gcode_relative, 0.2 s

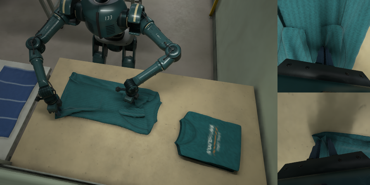R 622 -176 818, 18 6 -98, -92 -34 -18, 25. L 443 266 817, -2 2 -100, -97 23 3, 4. Base. Camera 964 414 1934, -47 -9 -88, -21 98 1

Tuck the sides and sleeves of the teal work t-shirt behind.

T1 G91 G1 X-1.6 Y-0.9 Z-0.3 A0.1 B-0.4 C-0.2 S15.8
T2 G91 G1 X-2.0 Y0.7 Z0.2 A0.0 B0.0 C0.0 S0.1
